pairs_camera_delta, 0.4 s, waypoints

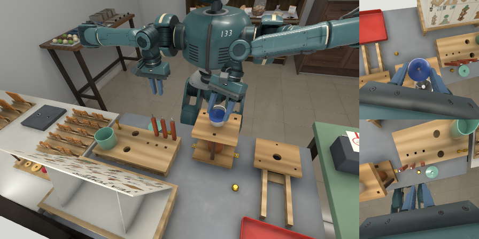R -88 -113 736, 7 72 69, -94 -18 29, 17. L 130 -20 621, -22 88 42, -72 -44 54, 54. Base. Camera 1418, -7 -72 -69

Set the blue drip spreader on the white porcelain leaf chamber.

R: position x=+0 y=+0 z=+0 | L: position x=+14 y=-36 z=+34 rotation rx=+0.1 ry=+1.7 rz=+1.6 grip=-10 | base forward=+0 left=+0 turn_left=+0.0
